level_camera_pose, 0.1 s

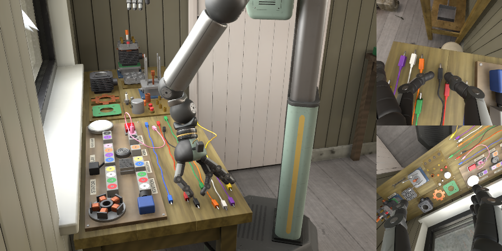R -189 232 1641, 0 100 0, -24 0 -97, 126, tips 0 -75 145, 23 74 147, 0 74 147, -23 74 147. L 18 647 940, 16 83 -54, -95 -1 -30, 19, tips 0 19 145, 23 -102 129, 0 -18 147, -23 -103 129. Base. Camera 686, 0 43 90, 100 1 0
R453558660500600500476500403126t500500500i500500500m500500500r500500500 L504662485516583446405499470019t500500500i500500500m500500500r500500500 B500500500

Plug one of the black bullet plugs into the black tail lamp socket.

L504666484518576438405498470020i500500499r500499499
